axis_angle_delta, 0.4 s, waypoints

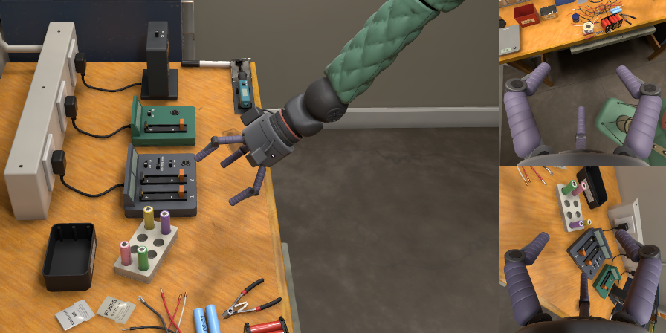R 394 -706 154, 59 -49 -64, 51 -38 77, 102. L 437 27 290, 45 -67 -59, -64 -70 31, 102. Camera 1063 -93 964, -59 -47 -65, -65 76 4

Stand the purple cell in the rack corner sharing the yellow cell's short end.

done
